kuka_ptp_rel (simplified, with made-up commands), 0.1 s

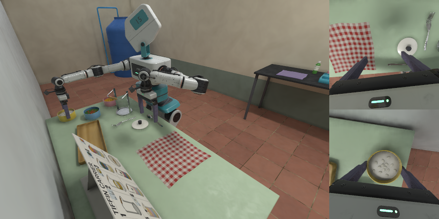R joints 86 18 -80 30 79 -86 15, 671 -278 41, 9 -1 -100, -6 -100 0, 120. L joints 114 80 -96 126 104 -102 48, 330 340 153, 0 0 -100, 0 -100 0, 128. Torso joints 272. Base. Camera 791 1009 666, -57 -64 -51, -74 67 -2

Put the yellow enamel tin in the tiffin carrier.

R: PTP_REL {A1 0.20, A2 0.10, A3 0.07, A4 0.19, A5 -0.02, A6 -0.24, A7 0.07}
R: GRIP(105.0)
